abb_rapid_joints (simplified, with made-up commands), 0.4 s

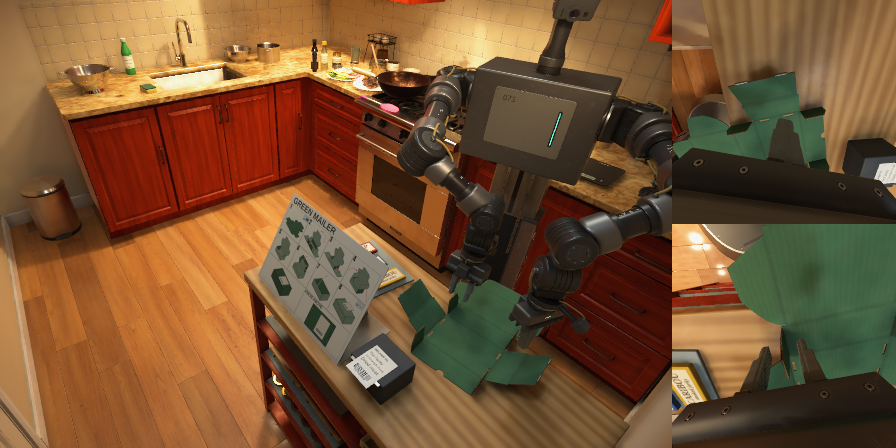R joints 82 -9 -122 92 -62 -17 19, 427 13 56, 15 -2 -99, 13 99 0, 36. L joints 92 23 -116 83 -63 2 29, 588 219 151, 6 -1 -100, 85 -53 6, 0. Torso joints 863. Base. Camera 1358 215 924, -66 -47 -58, -59 81 3
T_ROB_R: MoveAbsJ [82.0,-9.1,-122.2,92.2,-62.4,-17.3,19.2], v10, fine, tool0;
T_ROB_R: g_MoveTo 36.0;
T_ROB_L: MoveAbsJ [92.5,23.4,-116.1,83.3,-63.0,2.1,28.8], v10, fine, tool0;
T_ROB_L: g_MoveTo 0.0;
Set_torso [863.1];
Set_base [0.0,0.0,0.0];

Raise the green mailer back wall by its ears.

T_ROB_R: MoveAbsJ [81.3,-9.2,-122.8,91.4,-61.7,-17.7,18.6], v20, fine, tool0;
T_ROB_L: MoveAbsJ [92.5,23.3,-116.1,83.3,-63.0,2.2,28.8], v10, fine, tool0;
T_ROB_L: g_MoveTo 0.1;
